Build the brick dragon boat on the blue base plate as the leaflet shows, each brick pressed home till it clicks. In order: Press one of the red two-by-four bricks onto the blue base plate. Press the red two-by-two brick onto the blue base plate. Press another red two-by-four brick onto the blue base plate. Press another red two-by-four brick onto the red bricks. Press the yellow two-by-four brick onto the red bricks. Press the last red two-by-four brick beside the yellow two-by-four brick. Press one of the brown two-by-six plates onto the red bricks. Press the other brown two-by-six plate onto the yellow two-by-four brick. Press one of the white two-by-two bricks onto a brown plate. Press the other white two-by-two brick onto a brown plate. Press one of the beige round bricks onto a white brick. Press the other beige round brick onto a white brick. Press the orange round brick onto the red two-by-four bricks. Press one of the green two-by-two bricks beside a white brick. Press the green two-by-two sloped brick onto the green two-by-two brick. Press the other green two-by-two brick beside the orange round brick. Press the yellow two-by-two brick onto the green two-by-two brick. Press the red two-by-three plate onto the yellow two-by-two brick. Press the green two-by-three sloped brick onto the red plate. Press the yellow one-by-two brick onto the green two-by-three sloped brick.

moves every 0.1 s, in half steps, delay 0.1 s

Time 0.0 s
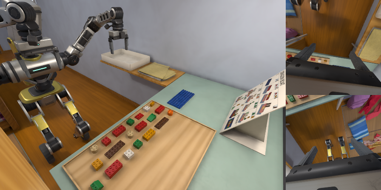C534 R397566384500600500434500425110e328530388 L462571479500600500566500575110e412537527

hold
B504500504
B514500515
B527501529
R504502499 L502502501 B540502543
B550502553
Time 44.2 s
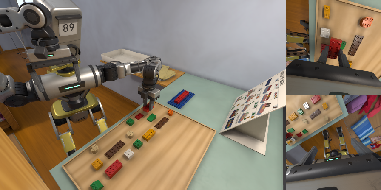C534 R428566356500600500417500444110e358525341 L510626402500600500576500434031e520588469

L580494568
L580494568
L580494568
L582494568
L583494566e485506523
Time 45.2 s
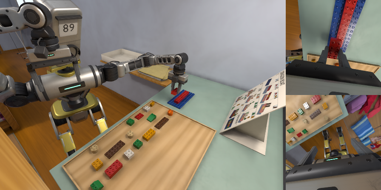C534 R428566356500600500417500444110e358525342 L555623440500600500576500435031e507590489

L579494563
L575496558
L564500550
L549504538
L534510525
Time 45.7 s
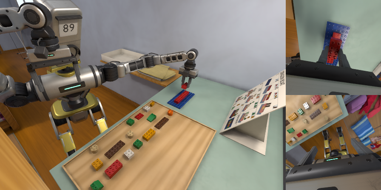C534 R428566356500600500417500444110e358525342 L574622456500600500576500435031e511589484

L520512510
L508512502
L501508498500498500500
hold
hold
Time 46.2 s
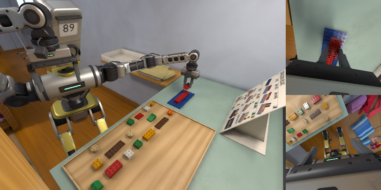C534 R428566356500600500417500444110e358525342 L578625459500600500576500435031e513589482

hold
L500516500
L500532500
L500536500
L501530498
L500520500500502500500
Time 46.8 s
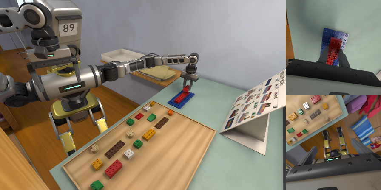C534 R428566356500600500417500444110e358525342 L578630459500600500576500435031e512589484

L500512500
L500512500
L500516500
L499522502
L499528502
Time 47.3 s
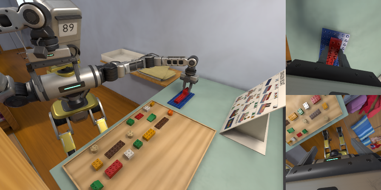C534 R427566356500600500417500444110e358525342 L578633458501600500576499435031e511589484

L499530502
hold
hold
L502516501
L502504501
L500498500
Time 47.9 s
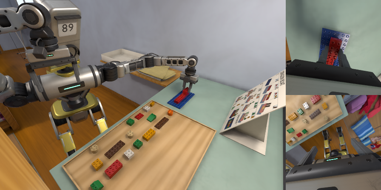C534 R427566356500600500417500444110e358525342 L578633458501600500576499435031e511589484

L500494500
L502494501
hold
L500502500
L500506500
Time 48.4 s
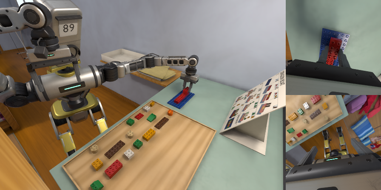C534 R428566356500600500417500444110e358525342 L578633458500600500576500435031e512589484

L500510500
L500516500
L500522500
L500528500
L500530500
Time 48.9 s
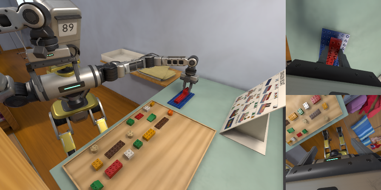C534 R427566356501600500417500444110e358525342 L578633458501600500576499435031e512589484

hold
hold
L500516500
L500504500
L500494500
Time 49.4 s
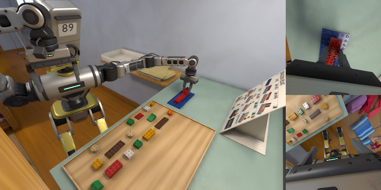C534 R427566356500600500417500444110e358525342 L578634458500600500576500435031e512589484

L500490500
hold
L500498500
L500502500
L500506500
